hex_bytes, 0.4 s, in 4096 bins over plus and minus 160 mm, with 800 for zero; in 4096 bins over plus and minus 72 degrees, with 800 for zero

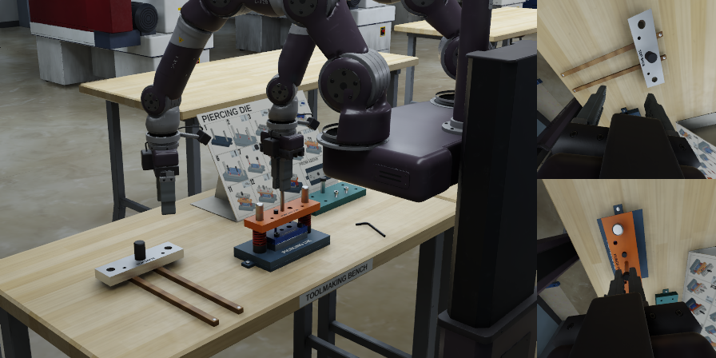R 29 565 1584, 0 100 -1, -71 0 70, 12. L -218 551 1435, -1 100 1, -25 -1 97, 70. Base. Camera 736, 0 33 94, 100 0 0

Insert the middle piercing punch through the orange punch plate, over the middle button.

801800835800800800FEB800800800800800800419800800800
